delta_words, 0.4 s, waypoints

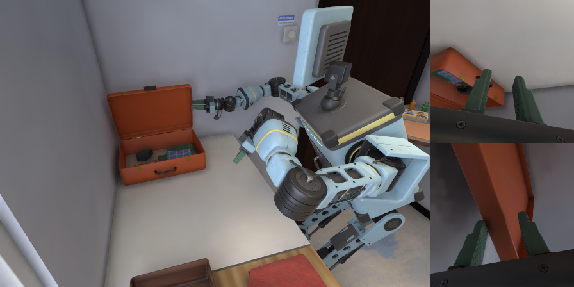R -141 498 1303, -100 -4 -5, 4 20 -98, 42. L 72 524 787, -48 85 22, -42 -1 -91, 30. Base. Camera 773, -2 50 86, 100 3 0

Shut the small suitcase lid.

R right 9 up 25 near 38 tipaway 9 ccw 6 tipleft 1 close 1 L near 1 B500500500
